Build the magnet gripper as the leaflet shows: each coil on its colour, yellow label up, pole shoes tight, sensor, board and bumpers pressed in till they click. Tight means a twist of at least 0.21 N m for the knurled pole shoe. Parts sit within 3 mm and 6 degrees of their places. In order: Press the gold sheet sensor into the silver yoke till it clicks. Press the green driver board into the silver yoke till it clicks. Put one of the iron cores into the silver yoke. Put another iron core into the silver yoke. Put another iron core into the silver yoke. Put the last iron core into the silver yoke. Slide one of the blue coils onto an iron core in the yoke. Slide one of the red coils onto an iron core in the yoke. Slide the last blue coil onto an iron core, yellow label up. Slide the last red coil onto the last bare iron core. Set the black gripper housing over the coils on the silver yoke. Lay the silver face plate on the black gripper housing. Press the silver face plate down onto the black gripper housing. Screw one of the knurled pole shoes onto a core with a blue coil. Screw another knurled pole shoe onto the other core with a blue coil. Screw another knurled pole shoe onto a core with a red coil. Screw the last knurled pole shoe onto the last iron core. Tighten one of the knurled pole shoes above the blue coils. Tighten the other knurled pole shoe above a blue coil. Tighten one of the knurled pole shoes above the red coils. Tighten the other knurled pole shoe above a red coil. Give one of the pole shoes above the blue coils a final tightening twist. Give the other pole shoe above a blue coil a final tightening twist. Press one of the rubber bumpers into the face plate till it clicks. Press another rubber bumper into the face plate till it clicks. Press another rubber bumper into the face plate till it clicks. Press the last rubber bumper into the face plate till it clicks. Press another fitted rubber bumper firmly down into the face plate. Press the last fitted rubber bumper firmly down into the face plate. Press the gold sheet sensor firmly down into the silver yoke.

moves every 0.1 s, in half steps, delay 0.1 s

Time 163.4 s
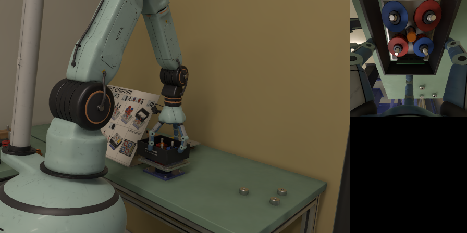C512 R504589536499600501595501530112t500427646i567539646m465523646e477456493

Rt502518503
Rt502519503
R500502500500502500500t502519502
R500504500498502499500t502519502
R500506500t502519503m514492497
R500506500t502518503
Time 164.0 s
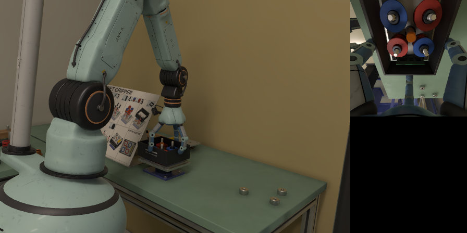C512 R504590536500600500596500529112t500427646i566540646m465523646e477457495

R500508500t502518503m513492497
R500508500t502519503
R500506500t502519503
R498508499t502519502m513493497
R498508499t502519502
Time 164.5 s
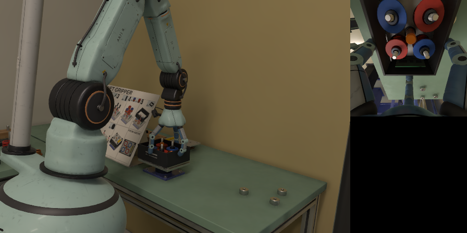C512 R504592536500600500596500529112t500427646i566540646m465523646e478458496

Rt502519502
R500498500t502518502
Rt502518502
Rt502518502
Rt502518502
Rt502518502
Rt502518502
R499500497t501511502i487489504m508496499
Rt500502501i498498501m501499500
Rt500498500i501501500m498501500
Rt500496499i503501500m496502500
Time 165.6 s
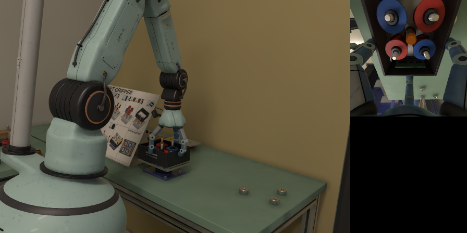C512 R504592536500600499596500529114t500427646i568541646m465524646e478457496

Rt500494499i503501500m489505500
Rt500491500i502499501m469516500
Rt500495501m468516500
Rt500497501i500498502
Ri499498502m489505499
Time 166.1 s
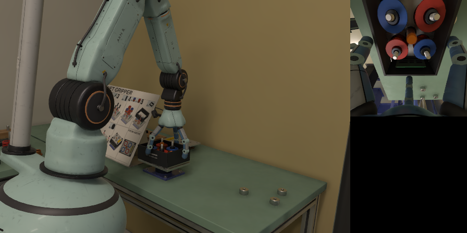C512 R504592536500600500596500529142t500418646i572543646m435539647e478457496

hold
Rt500501500i498497501m499500500
Rt500501500i497497501
hold
R500498500
R498488499i498497501
R498466499i498497501
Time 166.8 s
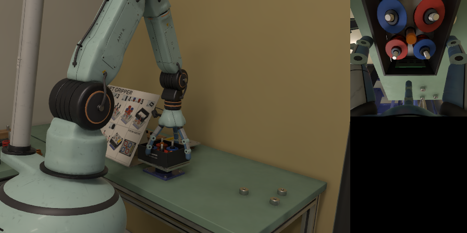C512 R504592536500600500596500529142t500418647i572542646m429541646e478457496

R505448507500494500500
R522442531500482500500
R537450556498466499500i500501500
R550468574498452499500i501502499
R555486582500444500500
